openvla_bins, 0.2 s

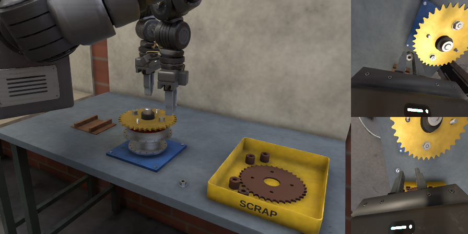R -14 -23 827, -3 93 37, 26 -35 90, 28. L -95 -94 1017, -3 93 36, -33 33 -88, 16. Base. Camera 471, 3 -93 -36

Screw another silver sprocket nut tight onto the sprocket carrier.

142 146 99 130 59 101 65 144 137 105 130 96 117 0 128 128 128
